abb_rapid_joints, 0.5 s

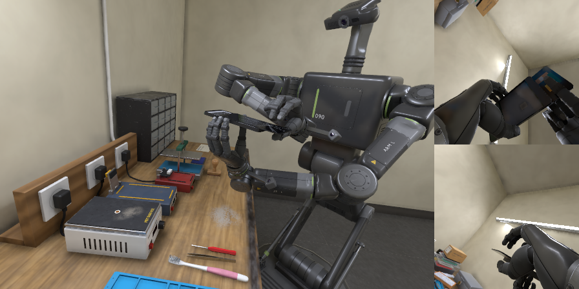R joints 97 11 -113 116 -23 -100 108, 505 67 336, 93 19 -31, 30 9 95, 34, tips 15 22 124, 24 71 125, 6 71 125, -10 40 66, -21 40 59. L joints 49 -5 -71 58 76 83 109, 533 -39 324, 0 -2 100, -98 -22 0, 70, tips 15 -3 125, 21 -88 126, 4 -88 125, -13 -87 122, -28 -84 109. Torso joints 280. Camera 905 340 431, -62 -72 -31, -78 62 9
T_ROB_R: MoveAbsJ [97.0,11.0,-113.2,116.2,-23.0,-99.7,108.3], vmax, fine, tool0;
T_ROB_R: g_MoveTo 34.1;
T_ROB_R: Set_thumb [15.1,22.4,124.2];
T_ROB_R: Set_index [23.8,71.5,125.2];
T_ROB_R: Set_middle [5.9,71.5,124.9];
T_ROB_R: Set_ring [-9.7,40.1,66.3];
T_ROB_R: Set_little [-20.8,39.5,59.1];
T_ROB_L: MoveAbsJ [49.2,-5.1,-70.7,58.2,76.2,83.1,108.5], vmax, fine, tool0;
T_ROB_L: g_MoveTo 69.5;
T_ROB_L: Set_thumb [15.4,-3.4,124.9];
T_ROB_L: Set_index [20.7,-87.9,125.6];
T_ROB_L: Set_middle [4.4,-88.0,125.4];
T_ROB_L: Set_ring [-12.8,-87.3,121.9];
T_ROB_L: Set_little [-27.6,-84.3,109.1];
Set_torso [279.8];

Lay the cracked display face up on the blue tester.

T_ROB_R: MoveAbsJ [96.1,11.5,-112.0,114.5,-23.7,-97.5,107.7], vmax, fine, tool0;
T_ROB_R: g_MoveTo 28.4;
T_ROB_R: Set_thumb [15.1,27.4,124.2];
T_ROB_R: Set_index [23.8,67.5,125.2];
T_ROB_R: Set_middle [5.9,67.5,124.9];
T_ROB_R: Set_ring [-9.8,39.5,66.3];
T_ROB_R: Set_little [-21.3,39.4,58.5];
T_ROB_L: MoveAbsJ [49.3,-5.0,-70.6,58.4,76.3,83.0,108.3], vmax, fine, tool0;
T_ROB_L: g_MoveTo 54.6;
T_ROB_L: Set_thumb [15.5,-37.5,120.9];
T_ROB_L: Set_index [20.3,-68.2,124.5];
T_ROB_L: Set_middle [4.2,-76.5,124.2];
T_ROB_L: Set_ring [-12.6,-83.1,121.8];
T_ROB_L: Set_little [-27.7,-84.8,109.1];
